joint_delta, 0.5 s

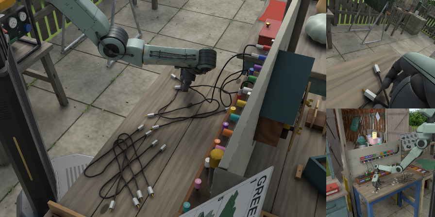R joints 20 31 56 37 -101 -89, 589 -64 30, -21 7 -98, 25 97 1, 21, tips 22 28 129, 23 84 130, 8 52 90, -13 48 80. Torso joints 767. Base. Camera 163 -1175 980, 21 70 -68, 96 -29 0

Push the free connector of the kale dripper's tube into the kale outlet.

R511445566517566588501t500500500i500500500m499500500r500500500 B500500500
